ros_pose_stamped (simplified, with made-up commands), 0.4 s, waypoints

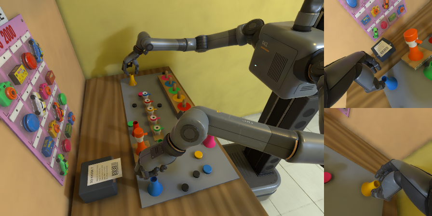R 752 -382 93, -1 1 -100, 100 0 -1, 35, tips 17 21 124, 26 72 125, 6 73 125, -13 40 67. L 698 331 127, 0 0 -100, -100 0 0, 35, tips 17 -21 124, 26 -72 125, 6 -73 124, -13 -40 67. Base. Camera 702 615 626, -10 -75 -65, -99 16 -3
right_pose: {position: {x: 0.7522, y: -0.3816, z: 0.0925}, orientation: {x: -0.708, y: -0.706, z: 0.000, w: 0.004}}
right_gripper: {position: 0.0346}
right_thumb: {thumb_x: 0.0166, thumb_y: 0.0212, thumb_z: 0.1237}
right_index: {index_x: 0.0258, index_y: 0.0720, index_z: 0.1249}
right_middle: {middle_x: 0.0056, middle_y: 0.0725, middle_z: 0.1246}
right_ring: {ring_x: -0.0131, ring_y: 0.0401, ring_z: 0.0666}
left_pose: {position: {x: 0.6980, y: 0.3306, z: 0.1267}, orientation: {x: 0.707, y: -0.707, z: 0.000, w: 0.000}}
left_gripper: {position: 0.0346}
left_thumb: {thumb_x: 0.0166, thumb_y: -0.0212, thumb_z: 0.1237}
left_index: {index_x: 0.0258, index_y: -0.0720, index_z: 0.1249}
left_middle: {middle_x: 0.0056, middle_y: -0.0726, middle_z: 0.1244}
left_ring: {ring_x: -0.0131, ring_y: -0.0402, ring_z: 0.0666}
base: {forward: 0.0000, left: 0.0000, turn_left: 0.000}

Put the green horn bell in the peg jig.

right_pose: {position: {x: 0.7519, y: -0.3809, z: 0.0786}, orientation: {x: -0.708, y: -0.706, z: 0.000, w: 0.003}}
right_gripper: {position: 0.0344}
right_thumb: {thumb_x: 0.0166, thumb_y: 0.0211, thumb_z: 0.1237}
right_index: {index_x: 0.0255, index_y: 0.0722, index_z: 0.1249}
right_middle: {middle_x: 0.0056, middle_y: 0.0719, middle_z: 0.1247}
right_ring: {ring_x: -0.0131, ring_y: 0.0401, ring_z: 0.0667}
left_pose: {position: {x: 0.6978, y: 0.3309, z: 0.1267}, orientation: {x: 0.707, y: -0.707, z: 0.000, w: 0.000}}
left_gripper: {position: 0.0349}
left_thumb: {thumb_x: 0.0167, thumb_y: -0.0211, thumb_z: 0.1237}
left_index: {index_x: 0.0255, index_y: -0.0723, index_z: 0.1249}
left_middle: {middle_x: 0.0056, middle_y: -0.0729, middle_z: 0.1247}
left_ring: {ring_x: -0.0130, ring_y: -0.0402, ring_z: 0.0659}
